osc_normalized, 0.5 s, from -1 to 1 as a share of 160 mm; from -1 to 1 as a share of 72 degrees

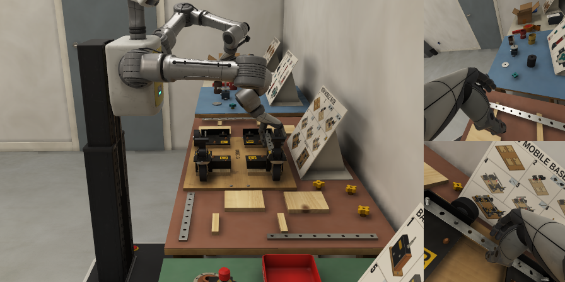R 577 7 878, -2 4 -100, 100 3 -2, 36, tips 14 24 134, 25 77 136, 7 77 135, -11 77 131. L 428 482 1072, 28 4 -96, 62 -77 15, 82, tips 11 -2 134, 25 -100 135, 7 -100 135, -12 -100 131. Base. Camera 393 -1780 1508, -3 94 -33, 100 3 -2

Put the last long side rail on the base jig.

[-0.002, -0.002, 0.051, 0.000, 0.000, 0.000, 0.30, 0.000, 0.000, 0.000, 0.000, 0.000, 0.000, 0.000, 0.000, 0.000, 0.000, 0.000, 0.000, 0.000, 0.000, 0.000, 0.000, 0.000, 0.000, -0.58, 0.000, 0.000, 0.000, 0.000, 0.000, 0.000, 0.000, 0.000, 0.000, 0.000, 0.000, 0.000, 0.000, 0.000, 0.000]
